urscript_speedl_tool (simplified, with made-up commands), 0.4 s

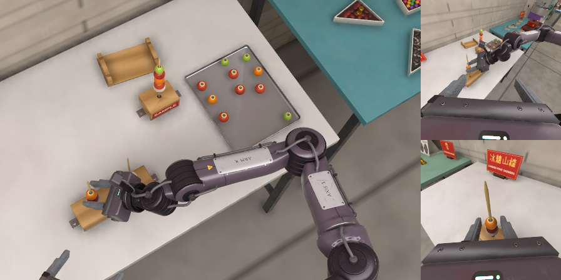R -161 1428 429, -79 58 21, 25 -1 97, 42. L -129 1231 215, 35 54 76, 93 -8 -36, 110. Base. Camera 2405, 8 92 38, 100 -9 0

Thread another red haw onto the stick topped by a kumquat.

right: speedl(in_tool([-0.009, 0.000, -0.020, 0.00, 0.00, 0.00]), a=5)
right: rq_move(157)
left: speedl(in_tool([0.000, -0.001, 0.000, 0.00, 0.00, 0.00]), a=5)
left: rq_move(0)
set_base([0.000, 0.000, 0.000])
